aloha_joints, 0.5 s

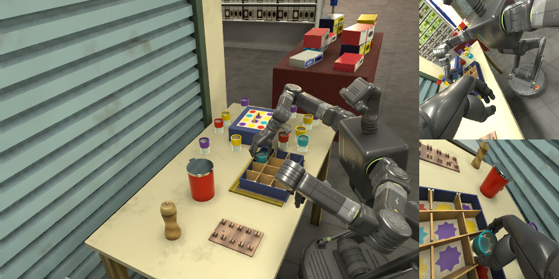R joints 114 54 -90 126 72 -75 60, 464 -155 86, 1 -1 -100, 96 26 1, 50, tips 15 13 124, 24 78 125, 6 78 126, -10 42 56, -22 41 51. L joints 119 62 -83 89 139 -108 -73, 402 297 192, 0 0 -100, 47 88 0, 10, tips 14 -35 124, 24 -59 125, 6 -59 125, -10 -40 66, -22 -39 60. Torso joints 193. Base. Camera 658 1107 970, 4 -85 -52, -100 1 -8
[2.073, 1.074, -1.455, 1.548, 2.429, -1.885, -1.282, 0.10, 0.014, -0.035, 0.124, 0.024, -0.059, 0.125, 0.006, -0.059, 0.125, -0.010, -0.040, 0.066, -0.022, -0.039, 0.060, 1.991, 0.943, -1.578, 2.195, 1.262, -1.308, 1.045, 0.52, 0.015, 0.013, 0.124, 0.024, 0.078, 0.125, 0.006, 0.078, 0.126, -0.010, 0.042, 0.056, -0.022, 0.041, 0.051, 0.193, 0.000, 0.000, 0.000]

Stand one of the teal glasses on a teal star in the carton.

[2.072, 1.074, -1.456, 1.547, 2.429, -1.885, -1.283, 0.10, 0.014, -0.035, 0.124, 0.024, -0.060, 0.125, 0.006, -0.059, 0.125, -0.010, -0.040, 0.066, -0.021, -0.039, 0.060, 1.985, 0.942, -1.581, 2.198, 1.254, -1.306, 1.049, 0.60, 0.015, 0.009, 0.124, 0.024, 0.083, 0.125, 0.006, 0.082, 0.126, -0.011, 0.042, 0.056, -0.022, 0.041, 0.051, 0.193, 0.000, 0.000, 0.000]
